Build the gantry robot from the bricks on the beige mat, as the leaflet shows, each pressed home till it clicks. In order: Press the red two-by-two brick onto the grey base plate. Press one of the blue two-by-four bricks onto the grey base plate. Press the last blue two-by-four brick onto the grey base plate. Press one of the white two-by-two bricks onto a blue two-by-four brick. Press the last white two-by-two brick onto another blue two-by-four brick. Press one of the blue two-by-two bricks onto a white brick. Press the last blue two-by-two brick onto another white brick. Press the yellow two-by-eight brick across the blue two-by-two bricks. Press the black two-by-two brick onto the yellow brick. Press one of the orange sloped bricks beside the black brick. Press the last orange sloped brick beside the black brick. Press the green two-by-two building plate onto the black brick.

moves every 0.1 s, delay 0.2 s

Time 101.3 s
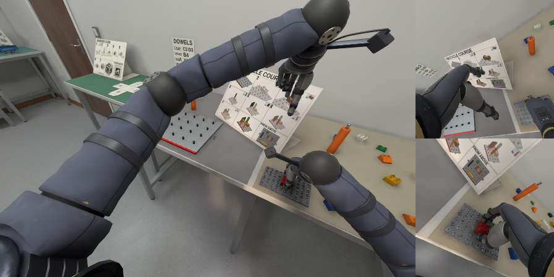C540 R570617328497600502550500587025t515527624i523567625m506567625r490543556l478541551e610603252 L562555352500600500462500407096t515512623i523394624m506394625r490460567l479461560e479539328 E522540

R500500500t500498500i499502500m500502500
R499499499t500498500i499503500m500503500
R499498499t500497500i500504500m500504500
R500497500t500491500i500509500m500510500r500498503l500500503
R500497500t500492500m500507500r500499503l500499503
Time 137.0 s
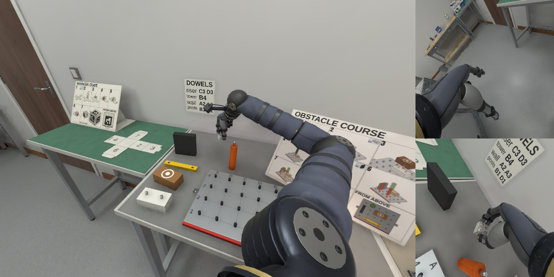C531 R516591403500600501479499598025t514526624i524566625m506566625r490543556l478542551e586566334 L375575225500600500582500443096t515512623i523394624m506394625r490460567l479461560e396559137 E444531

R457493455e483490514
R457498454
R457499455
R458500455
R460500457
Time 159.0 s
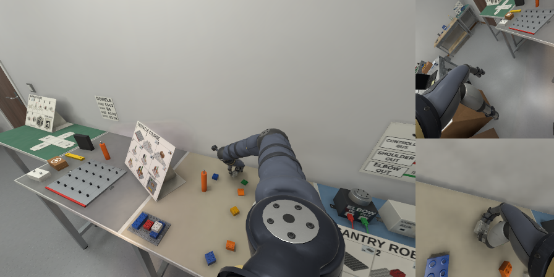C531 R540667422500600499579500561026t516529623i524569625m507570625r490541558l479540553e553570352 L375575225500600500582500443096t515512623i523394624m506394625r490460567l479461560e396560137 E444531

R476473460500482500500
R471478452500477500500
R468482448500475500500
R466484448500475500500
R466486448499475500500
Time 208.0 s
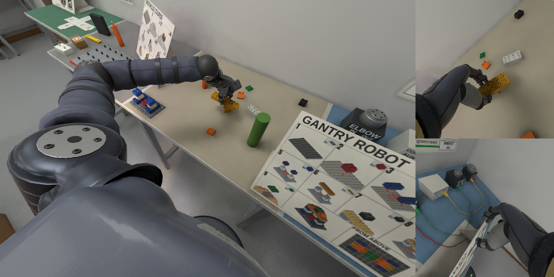C556 R619558277500600498590500457046t515516624i523577625m506577626r490540566l478539560e619507212 L517619376500600501438501422025t515472624i524432625m506432625r490458556l478458551e425568340 E537556

L434494509
L434495509
L434495509
L434495509499501500500
L435494509
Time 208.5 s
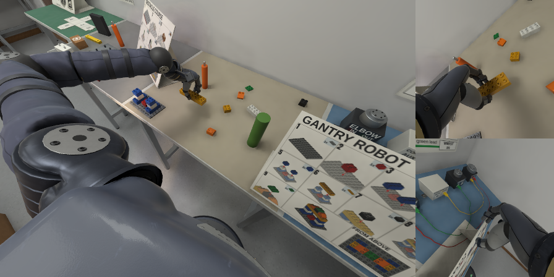C556 R619558277500600498590500457046t515516624i523577625m506577626r490540566l478539560e619507212 L478616381500600501438501422025t515472624i524432625m506432625r490458556l478458551e396551320 E537556

L435494509e482480471
L435495509
L436495509
L443495507
L454495506
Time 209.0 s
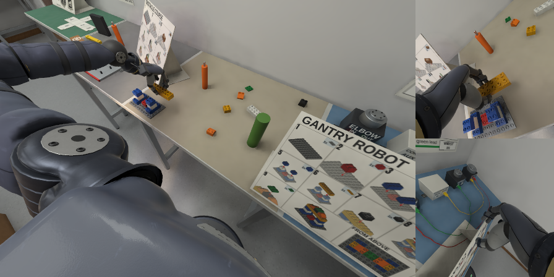C556 R619558277500600498590499457046t515516624i523577625m506577626r490540566l478539560e619507212 L447613385501600500437500422025t515473624i524432625m506432625r490458556l478458551e388542306 E537556

L468497504
L480499503
L491499501
hold
hold
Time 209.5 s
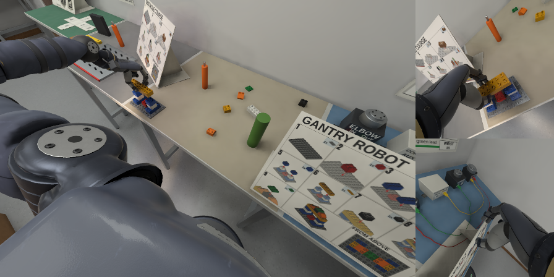C556 R619558277500600498590499457046t515516624i523577625m506577626r490540566l478539560e619507212 L428612388501600500437500422025t515473624i524432625m506432625r490458556l478458551e385540300 E537556

L501500500
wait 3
L500503499
L500507499500501500500
L501512499
L501513500501501500500
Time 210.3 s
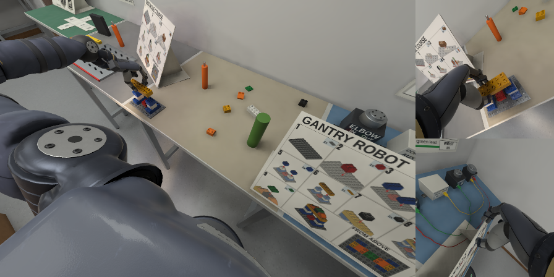C556 R619558277500600498590499457046t515516624i523577625m506577626r490540566l478539560e619507212 L427612388500600500437500422025t515473624i524432625m506432625r490458556l478458551e385540300 E537556

L500511500
L499508500
L499506500t503465485r500499500
L500505499
L500505499
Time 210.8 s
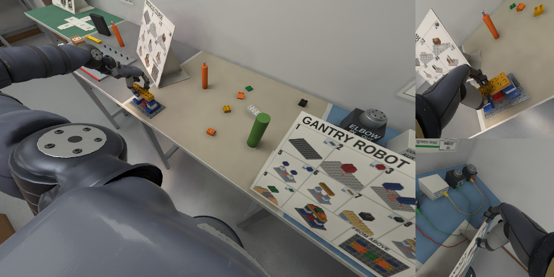C556 R619558277500600498590499457046t515516624i523577625m506577626r490540566l478539560e619507212 L427618388500600501436501423025t515473624i524432625m506432625r490458556l478458551e385541301 E537556

L500506500
L500509500
L500512500
L500514500
L500516500t505464485
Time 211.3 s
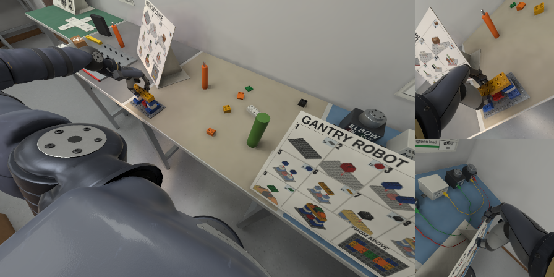C556 R619559277500600498590500457046t515516624i523577625m506577626r490540566l478539560e619507213 L427619388500600502436502423025t514472624i524432625m506432625r490457556l478458550e385541302 E537556

L500516500498501500500
L500517500
hold
R499500504 L501517500
hold
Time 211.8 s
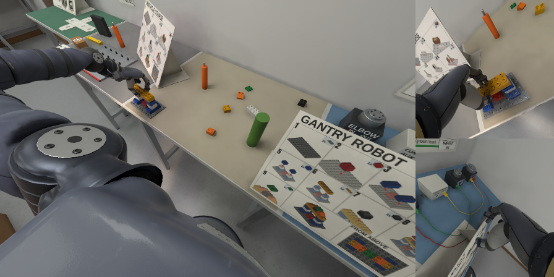C556 R619559277500600499590500457046t515516624i523577625m506577626r490540566l478539560e619507214 L427620389501600502437502423025t514473624i524433625m506432625r490457556l478458550e385542304 E537556

hold
L500507500497501501500
L501499500496501501500
L500499500496500501500
R499499501 L500500499
L500502498500500500500
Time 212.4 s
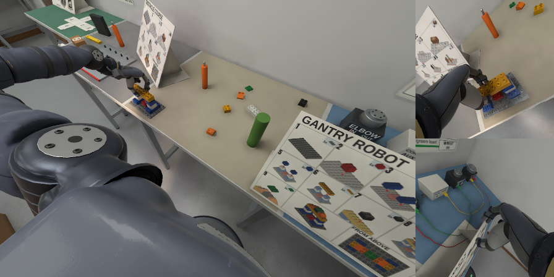C556 R619558277500600498590499457046t515516624i523577625m506577626r490540566l478539560e619507212 L428619388500600499436499423025t514473624i524433625m506432625r490457556l478458550e386541302 E537556

L500504498
L500506499
L500508500
L500510499
L500513499
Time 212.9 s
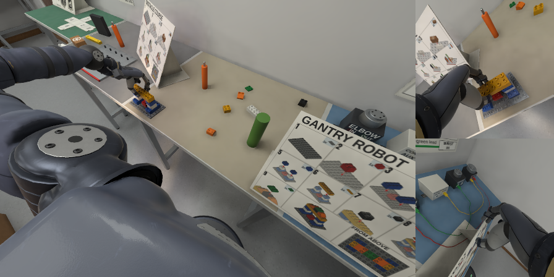C556 R619558277500600498590500457046t515516624i523577625m506577626r490540566l478539560e619507213 L427619388500600499436499423025t514473624i524433625m506432625r490457556l478458550e386542303 E537556

L500515499
L500516500
L500515500
hold
R500500503 L500515500
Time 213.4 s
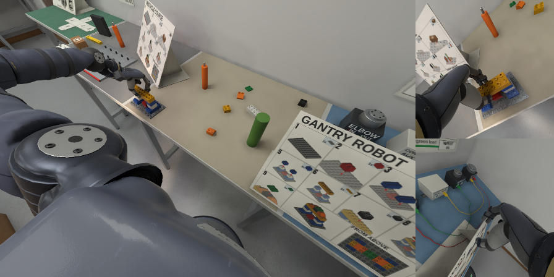C556 R618558277500600498590500457046t515516624i523577625m506577626r490540566l478539560e619507213 L427621389501600500437500423025t514473624i524433625m506433624r490457556l478458550e386542304 E537556

hold
hold
hold
L500510500t503472490i498513497m500512496
L500505500t501490498i499505499m500504499
L501503501t500501500i500499500m500499500
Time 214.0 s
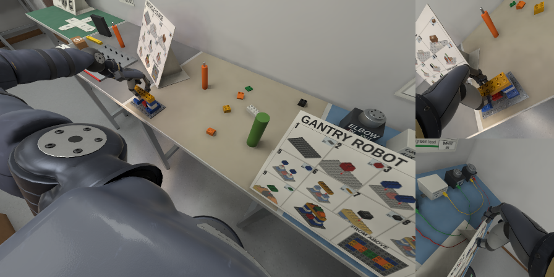C556 R619558277500600499590500457046t515516624i523577625m506577626r490540566l478539560e619507213 L427621389501600500437500423025t514473624i524433625m506433624r490457556l478458550e386542304 E537556

R499500503 L500501500t500502500i500498500m500498500
Lt500502499i500496500m500496500
L500500500t500503500i500496500m500496500
Lt500510500i500491500m500491501r500500503l500502504
Lt501508500i500494500m500494500r500501504l501503504
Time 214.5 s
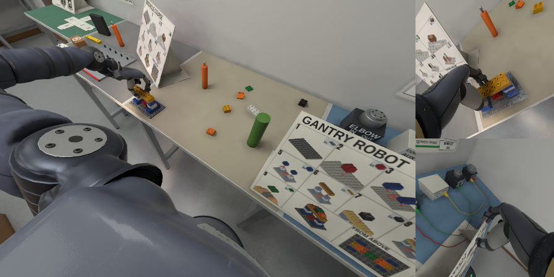C556 R619558277500600498590499457046t515516624i523577625m506577626r490540566l478539560e619507212 L428620388500600498436499423032t514477624i524430625m506430624r490457556l478458550e386542303 E537556

Lt501505500m500496500r500502507l500501504
Lm500499500r500501504l500500502
L500496500t500499500r500499503l500500502
L500490500r500500502
L505480500500498500500t500501500i500497500m500498500r500500502l501500502
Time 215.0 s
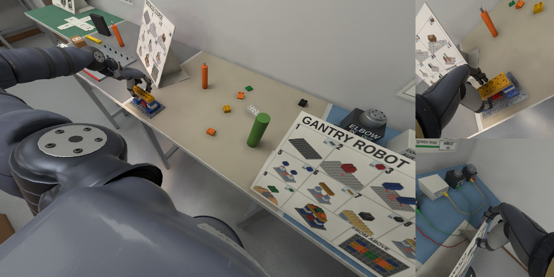C556 R619558277500600498590499457046t515516624i523577625m506577626r490540566l478539560e619507212 L428620388500600498436499423047t515485624i524423625m506423625r490459562l478460555e386542303 E537556

L513468501500495500500
L526469502500490500500r500500502l500500502e501495500
L541480503500486501500r500501501e505500510
L551498504501484501500r500501501e509508520
L552513505501484500500l501500501
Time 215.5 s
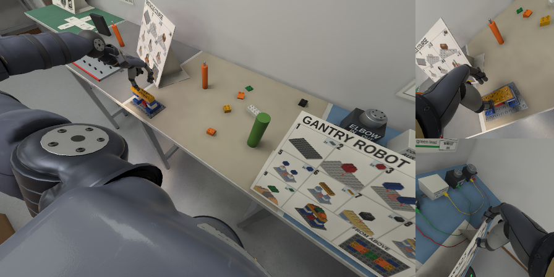C556 R619558277500600498590499457046t515516624i523577625m506577626r490540566l478539560e619507212 L435608388500600498444499417050t515485624i524421625m506421625r490459565l478460558e386539302 E537556

L545524505501485499500t500497500i500501500m500501500l501501501
L535528504501486500500t501490499i500504500m500504500r500500499l501500499
L524525502501490500500t500496500i500502500m500501500r500500501l500500501
L515517500501495500500t500490499i500506500m500505499r500500498l500500499
L507509500t499505501i500500501m500499501r500500501l500500501
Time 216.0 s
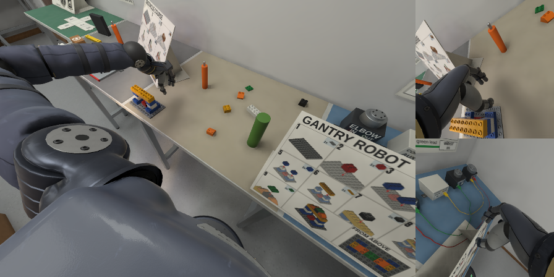C556 R619558277500600498590499457046t515516624i523577625m506577626r490540566l478539560e619507212 L458617390500600499468499405042t516480624i524423625m506423625r490460565l479461559e392546314 E537556

L502504500500499500500m500499501
Li500497500r500500501
hold
hold
B500500496
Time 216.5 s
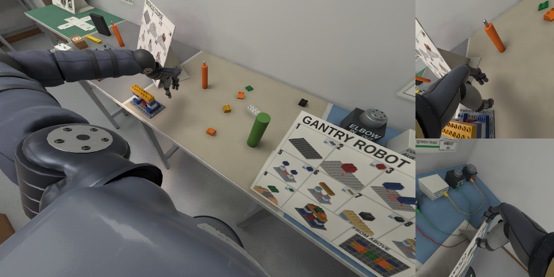C556 R619558277500600498590499457046t515516624i523577625m506577626r490540566l478539560e619507212 L461621391500600500471500404046t515483625i524423625m506423626r490460566l479461559e395550318 E537556

B500500486
B500500472
R501500498 L502500499 B500500457
L503499499 B500500445
L503499499 B500500435
R501500499 B500500429
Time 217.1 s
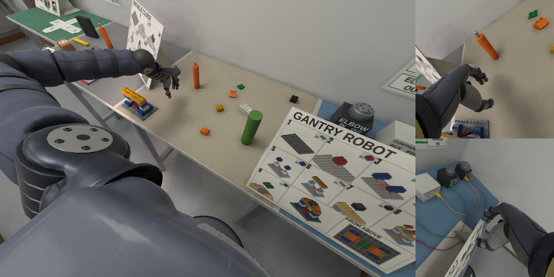C556 R619558277500600498590499457046t515516624i523577625m506577626r490540566l478539560e619507212 L461621391500600500471500404046t514484625i524422625m506423626r490460566l479461559e395550317 E537556

R501500499 L501500500 B500500425
B500500425
R500500499 B500500428
B500500434
B500500444
